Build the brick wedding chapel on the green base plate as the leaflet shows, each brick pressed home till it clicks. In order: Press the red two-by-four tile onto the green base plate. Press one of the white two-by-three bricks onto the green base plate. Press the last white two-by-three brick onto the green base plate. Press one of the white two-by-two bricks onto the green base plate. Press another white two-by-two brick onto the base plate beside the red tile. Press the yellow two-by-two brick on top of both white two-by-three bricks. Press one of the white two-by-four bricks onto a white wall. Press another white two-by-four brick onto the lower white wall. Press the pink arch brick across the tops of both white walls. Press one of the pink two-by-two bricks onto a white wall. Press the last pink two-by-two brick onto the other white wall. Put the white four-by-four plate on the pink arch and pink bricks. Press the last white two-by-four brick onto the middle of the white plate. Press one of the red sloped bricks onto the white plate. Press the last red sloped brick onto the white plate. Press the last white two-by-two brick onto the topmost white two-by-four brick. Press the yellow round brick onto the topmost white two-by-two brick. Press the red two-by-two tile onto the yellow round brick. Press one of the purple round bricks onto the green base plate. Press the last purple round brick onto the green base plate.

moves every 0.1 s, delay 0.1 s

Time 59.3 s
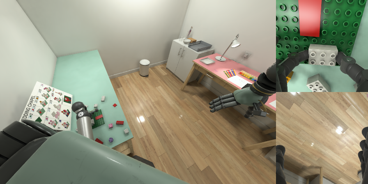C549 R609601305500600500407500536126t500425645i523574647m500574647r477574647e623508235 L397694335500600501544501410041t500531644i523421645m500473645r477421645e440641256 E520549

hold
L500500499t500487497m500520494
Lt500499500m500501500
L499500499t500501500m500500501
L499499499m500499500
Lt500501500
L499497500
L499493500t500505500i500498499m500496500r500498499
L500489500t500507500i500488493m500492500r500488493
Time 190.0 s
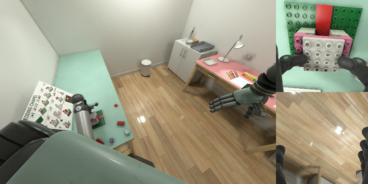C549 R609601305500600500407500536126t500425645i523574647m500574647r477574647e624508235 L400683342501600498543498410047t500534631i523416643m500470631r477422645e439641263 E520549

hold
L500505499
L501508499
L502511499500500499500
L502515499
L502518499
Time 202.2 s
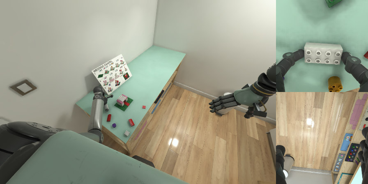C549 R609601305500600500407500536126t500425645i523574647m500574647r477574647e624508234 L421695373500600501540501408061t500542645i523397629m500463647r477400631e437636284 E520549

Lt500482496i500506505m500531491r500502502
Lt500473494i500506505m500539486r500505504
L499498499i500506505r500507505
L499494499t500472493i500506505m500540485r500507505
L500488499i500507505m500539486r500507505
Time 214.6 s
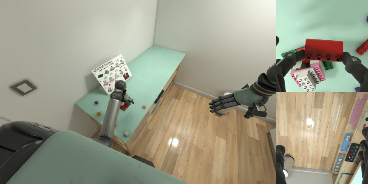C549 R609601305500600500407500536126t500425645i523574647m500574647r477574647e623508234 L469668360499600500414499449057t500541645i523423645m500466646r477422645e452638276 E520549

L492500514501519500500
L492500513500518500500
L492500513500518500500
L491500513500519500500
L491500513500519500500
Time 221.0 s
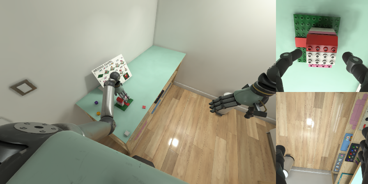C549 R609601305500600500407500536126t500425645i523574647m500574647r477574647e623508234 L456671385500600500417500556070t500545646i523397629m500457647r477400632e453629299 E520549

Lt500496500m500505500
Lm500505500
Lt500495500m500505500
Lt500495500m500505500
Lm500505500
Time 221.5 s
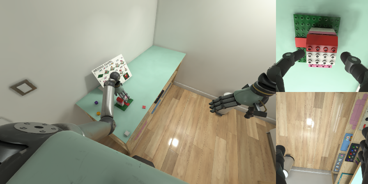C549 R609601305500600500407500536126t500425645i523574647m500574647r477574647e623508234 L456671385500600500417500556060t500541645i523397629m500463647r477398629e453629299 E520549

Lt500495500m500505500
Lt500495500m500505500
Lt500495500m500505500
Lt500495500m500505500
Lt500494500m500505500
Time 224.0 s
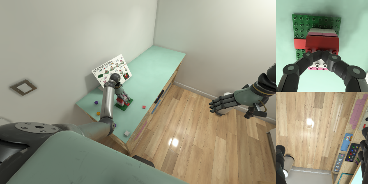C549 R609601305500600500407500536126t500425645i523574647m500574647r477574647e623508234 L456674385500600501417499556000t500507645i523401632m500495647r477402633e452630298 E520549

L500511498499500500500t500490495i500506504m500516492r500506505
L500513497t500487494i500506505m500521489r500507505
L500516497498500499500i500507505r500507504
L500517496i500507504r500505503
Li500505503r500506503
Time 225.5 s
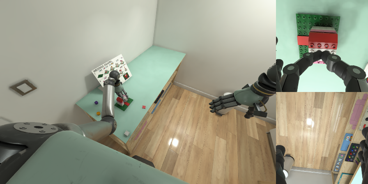C549 R609601305500600500407500536126t500425645i523574647m500574647r477574647e623508234 L456667385500600500417500556000t500507644i523420645m500495646r477422645e455629299 E520549

L499500500
Lt500494497i500504502m500512495r500505502
L499499498500499500500t500498499i500505502m500505498r500504501
L497499495500495500500t500510502i500497499m500493501r500496498
L495500491501490500500t500528503i500486492m500469503r500486493
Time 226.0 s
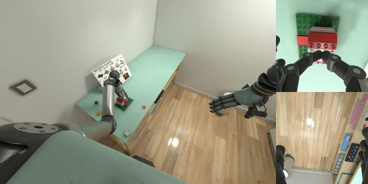C549 R609601305500600500407500536126t500425645i523574647m500574647r477574647e623508234 L456667384500600500416500555000t500508645i523424646m500494647r477426647e455629299 E520549

L494501488500485500500t500540501i500475485m500454500r500475485
L492501486500482500500t500540499m500459499
L491500485500481500500t500528497i500488491m500476497r500486489
L492499485500482500500i500495496r500493494
L492499485500482500500i500496496
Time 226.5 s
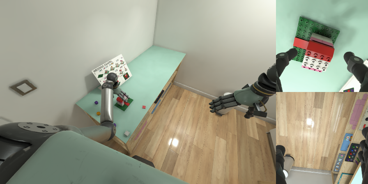C549 R609601305500600500407500536126t500425645i523574647m500574647r477574647e623508234 L452668378500600500404500527085t500551646i523401632m500448648r477400631e454632293 E520549

L492499485500482500500i500497497r500498499
L491499484500481500500t500501500m500500499
L491499484500481500500
L492500485500482500500
L492500485500482500500
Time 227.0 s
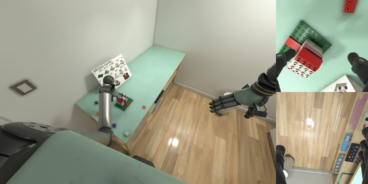C549 R609601305500600500407500536126t500425645i523574647m500574647r477574647e623508234 L448667370500600501400500492090t500555645i523397629m500447646r477397629e452635285 E520549

L492501485500482500500
L492503485499481500500
L492504486499481500500
L491504486500482501500
L492505486500482501500
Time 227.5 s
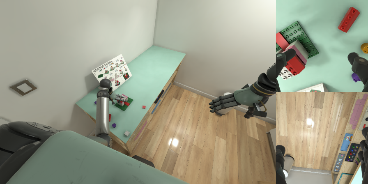C549 R609601305500600500407500536126t500425645i523574647m500574647r477574647e623508234 L444669362500600500409500458090t500555645i523397629m500447646r477397629e450638278 E520549

L492506486500482500500
L493508487500482500500
L493509487500481500500
L493509488500482500500
L494511489500482500500
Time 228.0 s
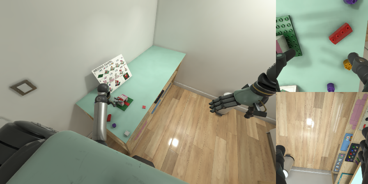C549 R609601305500600500407500536126t500425645i523574647m500574647r477574647e623508234 L440673356499600500430499429090t500555645i523397629m500447646r477397629e446640270 E520549

L494511489500482500500
L494511489500482500500
L494512490501481500500
L495513491501482500500
L495513491500482500500
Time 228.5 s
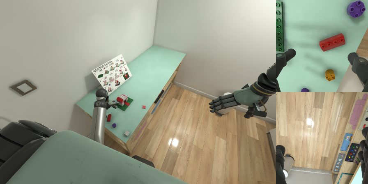C549 R609601305500600500407500536126t500425645i523574647m500574647r477574647e623508234 L437680350500600500459500409090t500555645i523397629m500447646r477397629e443641263 E520549

L495513491500482500500
L495514492500481500500
L496513492500482500500
L497511493500485500500
L497509495500488500500
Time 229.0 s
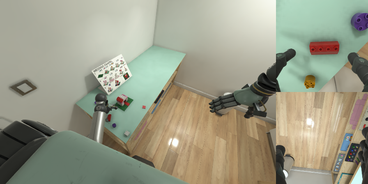C549 R609601305500600500407500536126t500425645i523574647m500574647r477574647e623508234 L435687346500600500492499400090t500555645i523397629m500447646r477398629e441641258 E520549

L498505497
L499501498500498500500
hold
hold
L498507500501501500500t500498500m500503500
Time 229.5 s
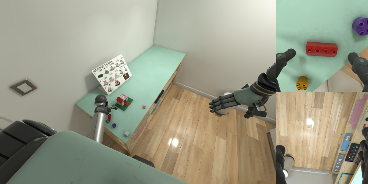C549 R609601305500600500407500536126t500425645i523574647m500574647r477574647e623508234 L434689345500600499500499400090t500555645i523397629m500447646r477398629e440641256 E520549

L497514500t500494500m500506500
L498515499t500491500m500510500
L500511499t500489500m500511500
L500506499m500512500
Lt500494500m500511500
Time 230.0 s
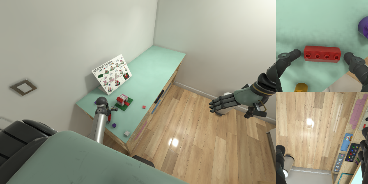C549 R609601305500600500407500536126t500425645i523574647m500574647r477574647e623508234 L434695345500600500500500400071t500546645i523397629m500457646r477398629e441641256 E520549

Lt500495500m500505500
Lt500494500m500505500
Lt500497500i500501501m500506500
Lt500487498i500505504m500522495r500503502
Lt500478496i500506505m500536489r500506505
Lt500474494i500506505m500538486r500506505
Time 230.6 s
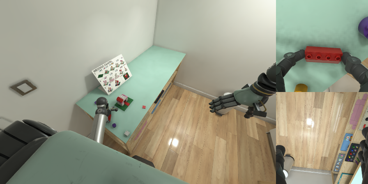C549 R609601305500600500407500536126t500425645i523574647m500574647r477574647e623508234 L434695345500600500499500400058t500542645i523400631m500466646r477400631e441641255 E520549

L499494499t500472493i500506505m500539485r500506505
L499488499i500506505r500506505
L500482499i500507505r500507505
L500480499t500473494i500507504m500539486r500506504
L499486500i500507504m500538486
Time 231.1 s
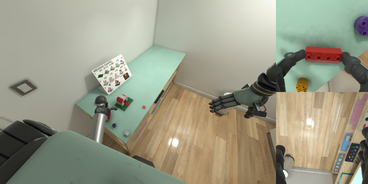C549 R609601305500600500407500536126t500425645i523574647m500574647r477574647e624508234 L434690345500600500499500400057t500541645i523409638m500466646r477409638e441641256 E520549

Lt500474494i500507504r500504503
Li500507504m500538487r500504503
L499500499
L499499499i500504502m500537487r500499499
L500495501500505500500
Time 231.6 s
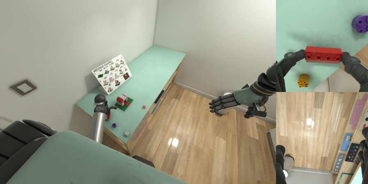C549 R609601305500600500407500536126t500425645i523574647m500574647r477574647e623508234 L434687345500600500499500400057t500541645i523419644m500466646r477414642e440641256 E520549

L502490503500510500500t500475495i500503501
L503486506500514500500
L504484508500517499500
L506484511500519499500
L507486511500519500500
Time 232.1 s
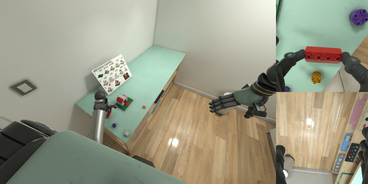C549 R609601305500600500407500536126t500425645i523574647m500574647r477574647e623508234 L435681349500600500476500403057t500541645i523422645m500466646r477416643e442641260 E520549

L507487513500518500500
L507488513500518500500
L507490514500518500500
L508491514500518500500
L508491514500518499500
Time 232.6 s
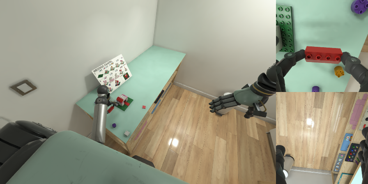C549 R609601305500600500407500536126t500425645i523574647m500574647r477574647e623508234 L440675356500600500444500417057t500541645i523422645m500466646r477416643e444640268 E520549

L508491514500518499500
L509492515500519500500
L509493516500519500500
L508494515500518500500
L508494515501518500500
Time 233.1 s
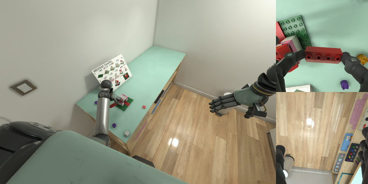C549 R609601305500600500407500536126t500425645i523574647m500574647r477574647e623508234 L445671365500600500419500442057t500541645i523422645m500466646r477416643e448638277 E520549

L509494516501518500500
L509495516500518499500
L508495515500518499500
L509496515500518500500
L509496516500518500500
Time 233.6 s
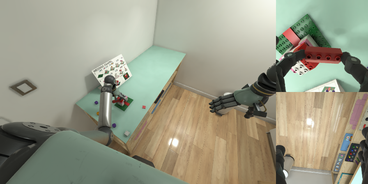C549 R609601305500600500407500536126t500425645i523574647m500574647r477574647e623508234 L450669373501600500404501473057t500541645i523422645m500466646r477416643e451635286 E520549

L509496516500518500500
L509497516501519500500
L509498516501518500500
L509498516500518499500
L508498516500518500500
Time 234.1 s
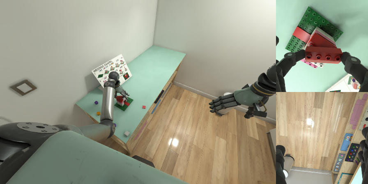C549 R609601305500600500407500536126t500425645i523574647m500574647r477574647e623508234 L456668383500600500400500508057t500541645i523422645m500466646r477416643e453631295 E520549

L508499516500518500500
L509500516500518500500
L509502515500518499500
L508503514500518499500
L506504512501516500500
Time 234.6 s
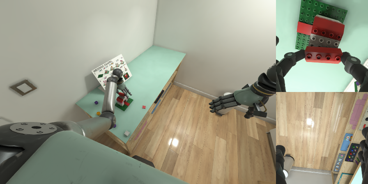C549 R609601305500600500407500536126t500425645i523574647m500574647r477574647e623508234 L461668391500600499409501542057t500541645i523422645m500466646r477416643e453625304 E520549

L504504508501512500500
L502503503500506500500
hold
hold
hold
L500500499501500499500
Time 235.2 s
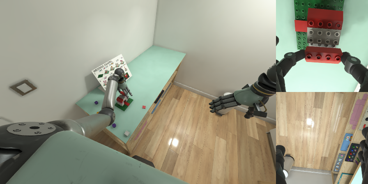C549 R609601305500600500407500536126t500425645i523574647m500574647r477574647e623508234 L463670395500600499416500555057t500541645i523422645m500466646r477416643e452622308 E520549

L501503499
L501510499
L499516499
L498515498
L499510498
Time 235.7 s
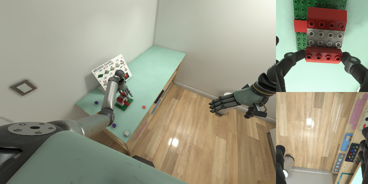C549 R609601305500600500407500536126t500425645i523574647m500574647r477574647e623508234 L464674395500600500416500555057t500541645i523422645m500466646r477416643e451623308 E520549

L500504499501501500500
hold
hold
L499504498
L499507497
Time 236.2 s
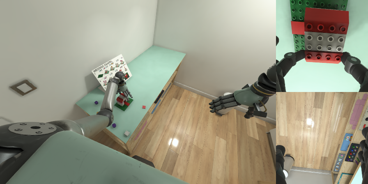C549 R609601305500600500407500536126t500425645i523574647m500574647r477574647e623508234 L463677395500600501417500555057t500541645i523422645m500466646r477416643e450624308 E520549

L499510497499500500500
L499514496
L499514496498500500500
L498517495
L498517495t500473494m500537487
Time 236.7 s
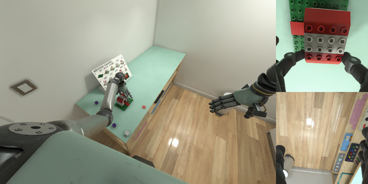C549 R609601305500600501407500536126t500425645i523574647m500574647r477574647e623508235 L463679395500600501417500555057t500541645i523422645m500467645r477416643e449623309 E520549

L498515495
L498509497t500472494m500538487
L498503498499500500500
L499500499
L499498499500500499500
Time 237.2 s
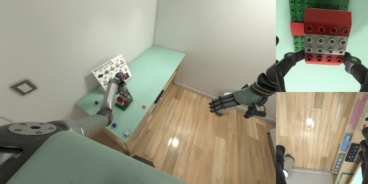C549 R609601305500600500407500536126t500425645i523574647m500574647r477574647e623508235 L463679395500600500417500555057t500542644i523422645m500467645r477416643e449623309 E520549

L499498499
hold
hold
hold
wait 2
L499498499501500501500
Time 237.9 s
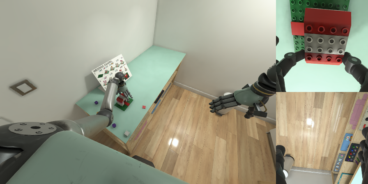C549 R609601305500600500407500536126t500425645i523574647m500574647r477574647e623508234 L464679394501600500416501555057t500542644i523422645m500467645r477416643e450624307 E520549

hold
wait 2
L499498499t500485498m500521495r500498499
Lt500500499m500501500r500499500
L500497499t500501500m500499500
hold
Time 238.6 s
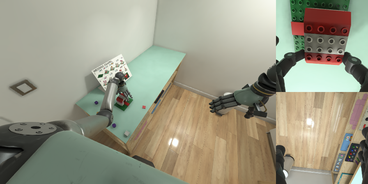C549 R609601305500600500407500536126t500425645i523574647m500574647r477574647e623508234 L463678394500600501416500555058t500542644i523422645m500466646r477416643e450624307 E520549

L500497499t500501500r500501500
L500497499i500498499m500499500r500499500
L499494499t500504500i500494497m500494500r500497498
L499490499t500507500i500487493m500489500r500489493
L500487499t500506501i500486492m500491501r500486490
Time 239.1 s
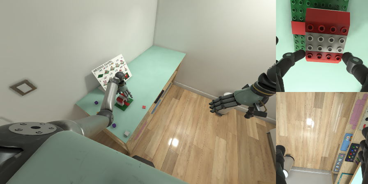C549 R609601305500600500407500536126t500425645i523574647m500574647r477574647e623508234 L463677394500600501416500555064t500545644i523420644m500463646r477415642e450624307 E520549

L500485497t500502501i500487491r500487490
L498485487t500499500i500488492m500499500r500492493
L496487473t500497500i500491493r500493494
L496490460t500498500i500494495r500493494
L497490452499499500500i500497497r500496496
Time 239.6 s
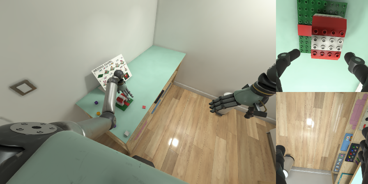C549 R609601305500600500407500536126t500425645i523574647m500574647r477574647e623508233 L463670389500600501417500555076t500548645i523401632m500455646r477402634e455626302 E520549

L499493448r500498498
L501497448499499500500r500499499e508517455
L503501449e491518451
L505504449e482516450
L506506449e487512451
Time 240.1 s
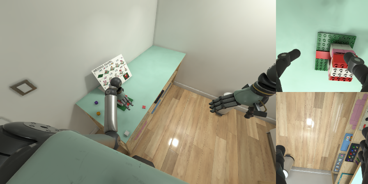C549 R609601305500600500407500536126t500425645i523574647m500574647r477574647e623508234 L462667362500600501416500554075t500548645i523398629m500455646r477397629e460636278 E520549

L507508450499499500500
L509511450
L510514451e490501452
L511517452e481499453
L511520455e480496457
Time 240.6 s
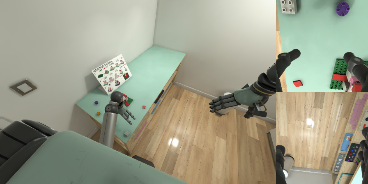C549 R609601305500600500407500536126t500425645i523574647m500574647r477574647e623508234 L466672334500600500415500553075t500548645i523398629m500455646r477397629e454640250 E520549

L513525457500499499500
L515527462
L514525470
L511522479499500500500
L505513489
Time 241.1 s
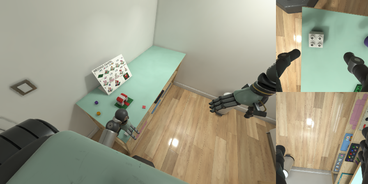C549 R609601305500600500407500536126t500425645i523574647m500574647r477574647e623508235 L474685314500600500415500552075t500548645i523398629m500455646r477397629e440637231 E520549

L501504497
hold
hold
L498506500500499499500t500499500m500502500
L497513500t500495500m500506500
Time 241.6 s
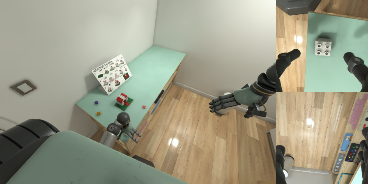C549 R609601305500600500407500536126t500425645i523574647m500574647r477574647e623508235 L475689311500600500415500552075t500548645i523398629m500455646r477397629e438637230 E520549

L498515500t500492500m500509500
L498512499t500489500m500511500
L499506499t500489500m500511500
Lt500489500m500512500
Lt500488500m500512500
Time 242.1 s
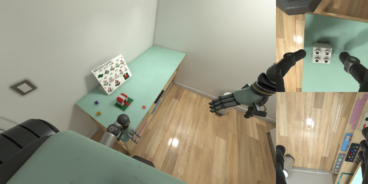C549 R609601305500600500407500536126t500425645i523574647m500574647r477574647e623508235 L475695311501600499414501551054t500538645i523398629m500466646r477397629e436637230 E520549

Lt500488500m500512500
Lt500488500m500510500
Lt500495500m500504500
Lt500496499m500506498
Lt500487495i500502502m500520492r500504503
